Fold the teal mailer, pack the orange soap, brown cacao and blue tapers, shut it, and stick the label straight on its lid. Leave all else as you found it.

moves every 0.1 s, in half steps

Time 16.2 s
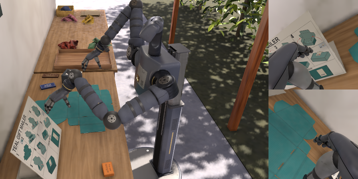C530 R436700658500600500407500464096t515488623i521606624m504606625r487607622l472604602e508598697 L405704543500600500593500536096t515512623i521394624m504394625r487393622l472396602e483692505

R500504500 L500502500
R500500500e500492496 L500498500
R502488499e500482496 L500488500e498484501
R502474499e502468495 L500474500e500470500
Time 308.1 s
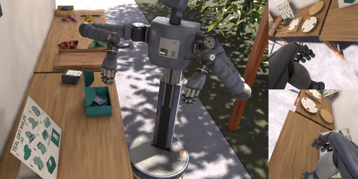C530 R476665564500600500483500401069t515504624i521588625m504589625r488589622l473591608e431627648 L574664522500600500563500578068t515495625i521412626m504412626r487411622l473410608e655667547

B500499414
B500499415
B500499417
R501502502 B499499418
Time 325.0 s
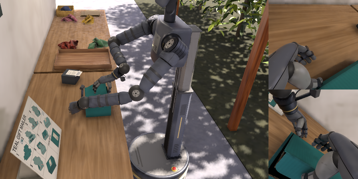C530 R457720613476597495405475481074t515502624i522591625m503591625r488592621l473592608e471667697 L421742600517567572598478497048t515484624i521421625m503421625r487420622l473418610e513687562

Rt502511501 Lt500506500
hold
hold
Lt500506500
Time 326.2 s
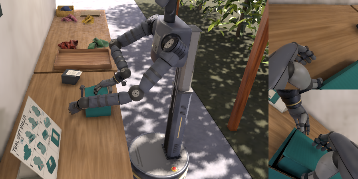C530 R459727613472596495406472482074t514502624i522591625m503591625r488592621l473592608e474671696 L421742600517567572598478497049t515485624i521421625m503421625r487420622l473418610e513687562

R500516500499500503500
R497512499501502493500
R496510500502502490500t504509500 Lt501507500
R497508499500500491500t504507500
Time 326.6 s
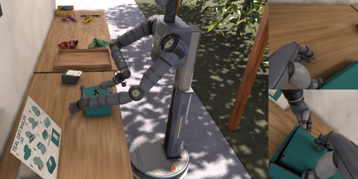C530 R460730613477597496405476482070t514506625i522591625m503591625r488592621l473592608e474671696 L421742599517567572598478497050t515486625i521421625m503421625r487420622l473418610e513687562

R497510499501500488500
R497510499503500481500t504504500
R499512498505502476500t504504501m501500501
R497514499506502473500t502505501i499500500 Lt502507499
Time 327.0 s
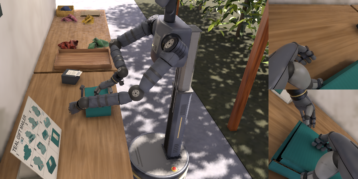C530 R461731613490599498402490482075t517503625i521592625m503593624r488592621l473592608e474671697 L421742599517567572598478497050t515486625i521421625m503421625r487420622l473418610e513687562

R497514499505500472500m501498502e492488501
R496512500505500472500t500506500 Lt502506499
R497506499504500479500t499504500
R500506500t498497499 Lt501502500
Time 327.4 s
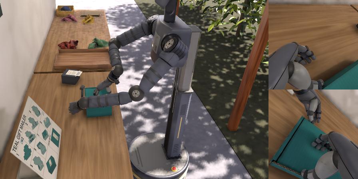C530 R461732613506600501402506482068t517508625i521591625m504591625r488592621l473592608e473669697 L421742600517567572598478497053t515489624i521421625m503421625r487420622l473418610e514687561

Rt497494499 Lt501501501
hold
R503506501t499503500i500496500m500496501r500496500l499496501 L498502496t500497501i500503500m501503501r500504500l500501500
R503476503t500513500i500488500m500488500r500488500l499488501 L493488470t500488500i500512500m501511500r500512500l500510500
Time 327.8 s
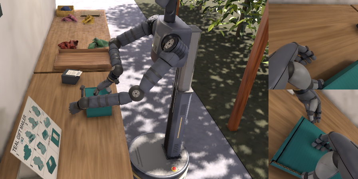C530 R461732614506600501402506482068t515506624i520589625m504589626r488589621l473588610e473669697 L421742599518567572597478497050t516488625i521423626m504423625r487422622l473419610e514687561

R502442510500500500500i501488500m500488500r500487500l499489500 L487468438t499488500m500512500r500512500
R481438546505506511500t500511500i501488500m500488500r500488500l500492499e481464537 L497442416500502500500t499488500i499506500m500505500r500506499l500509499
R461462588509512520500t500510500i500488500m500488500r500489500l500492499e485464564 L513424413501504502500t500496500i499503500m500503500r500503499l500503499
R446478610509516525500t500499500i500499500m500499500r500495500l500496500e494470579 L530428449488520508500t500496500l499503500
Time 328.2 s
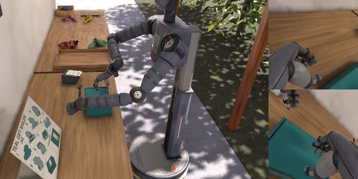C530 R455721627496600505401497488037t515520624i521572625m504572626r488573621l473575609e470663705 L422729581518568571598479495028t515475625i521433626m504432625r487432621l473430609e515683552

R442486616509516525500t500506499i500497499m500499499r500496500l500495500e502476582 L541440499473540514500t500497499i500504500m500503500r500501500
R441490617510516526500t500503500i500497500m500497500e506476581 L543454533466552517500t500498500i500501500m500501500l500501500
R440492615510516526500r500498500l500498500e510476577 L544464544464558518500t500499500
R442492614510516526500i500500501m500499500e516476574 L544466548464560518500i500499500
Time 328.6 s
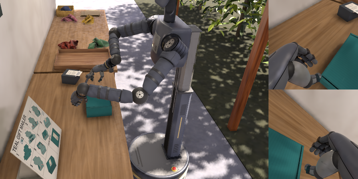C530 R441718652478597513403477499032t515523624i521570625m504570625r488570621l473572609e471658723 L432719587530586540591486461024t515473625i521435626m504434625r487433621l473431609e517680545

R443492613512514527500t500509498i500496499m500498499e519478571 L546466549465558520500
R443490613512516527500t500502500i500498500m500499500e521480567 L549468550465558520500
R442490614510516526500t500505499i500496499m500497500e526482563 L547468551464558518500
R442492614510516526500t500496501i500501500m500500501e526480558 L542472545468552517500
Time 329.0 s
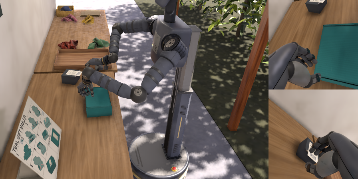C530 R428715678461589524409458507025t515528624i521567625m504569625r488570621l473572609e476654738 L442712596525597502569483429024t515473625i521434626m504434625r487433621l473431609e515677543

R443494611510516526500e527486551 L536478536473542514500
R448494600509514525500m500501500e523486542 L522488521484524509500
R458496582507512521500
R474496549506506513500 L500502500500502500500
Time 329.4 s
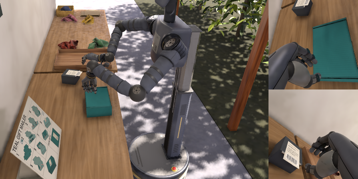C530 R417713698450580534419443513030t515524624i521569625m504569625r488570621l473572609e481651747 L446710600519598489559480422024t515473625i521434626m504434625r487433621l473431609e514675543

hold
hold
hold
R500502500
hold
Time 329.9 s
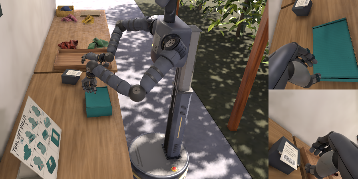C530 R417713699449579534419443512030t515524624i521569625m504570625r488570621l473572609e482651748 L446710600519598489558480421024t515473625i521434626m504434625r487433621l473431609e514675543

R496514502501502508500t500503500m500499500r500499500l500499500
R490540502504502523500t500507499i500498500m500498500
R485566505506500537500t500502500i500501500m500499500
R481580506506500548500t500498500i500500501e497574440
